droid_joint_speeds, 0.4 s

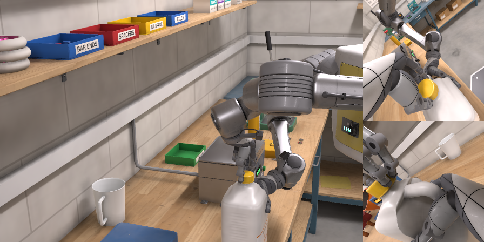R joints -20 67 -60 123 -81 -55 -153, 321 -251 158, 66 69 -29, 69 -71 -14, 104, tips 8 -14 131, 26 120 132, 7 116 134, -11 119 129. L joints 103 8 -91 105 117 -36 -38, 325 -248 268, 1 1 -100, 75 67 1, 38, tips 14 -21 134, 28 -76 135, 6 -74 135, -11 -45 61. Torso joints 916. Camera 1002 866 853, -38 -87 -31, -91 41 -3

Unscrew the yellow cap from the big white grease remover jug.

[0.00, 0.00, 0.00, 0.00, 0.01, 0.00, -0.01, 0.03, 0.000, 0.000, 0.000, 0.000, 0.000, 0.000, 0.000, 0.000, 0.000, 0.000, 0.000, 0.000, 0.39, 0.00, -0.38, 0.21, -0.21, 0.68, 0.76, 0.78, 0.000, 0.000, 0.000, 0.000, 0.000, 0.000, 0.000, 0.000, 0.000, 0.000, -0.002, 0.000, 0.000]
